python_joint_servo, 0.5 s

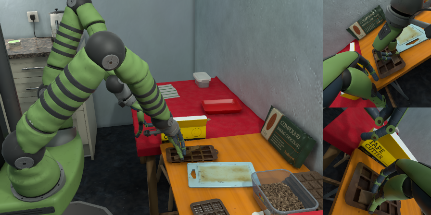R joints -10 38 6 120 -35 -8 -34, 583 -20 34, 30 -5 -95, 30 95 4, 17, tips 14 23 146, 23 62 144, 6 47 143. L joints -20 21 11 142 -107 36 120, 451 69 97, 0 0 -100, -100 6 0, 39, tips 16 -2 145, 15 -79 143, 6 -34 81. Torso joints 271. Camera 373 -1097 718, 12 91 -40, 99 -14 -4
right.servo_j([-0.169, 0.672, 0.098, 2.101, -0.611, -0.148, -0.593])
right.gripper.move(0.017)
right.move_thumb(0.014, 0.023, 0.146)
right.move_index(0.023, 0.062, 0.144)
right.move_middle(0.006, 0.047, 0.143)
left.servo_j([-0.344, 0.362, 0.189, 2.482, -1.869, 0.622, 2.103])
left.gripper.move(0.039)
left.move_thumb(0.016, -0.002, 0.145)
left.move_index(0.015, -0.079, 0.143)
left.move_middle(0.006, -0.034, 0.081)
torso.move(0.271)

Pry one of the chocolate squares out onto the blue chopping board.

right.servo_j([-0.159, 0.673, 0.106, 2.096, -0.617, -0.142, -0.592])
right.gripper.move(0.013)
right.move_thumb(0.015, 0.025, 0.147)
right.move_index(0.022, 0.059, 0.143)
left.gripper.move(0.040)
left.move_thumb(0.015, -0.002, 0.145)
left.move_middle(0.006, -0.033, 0.081)
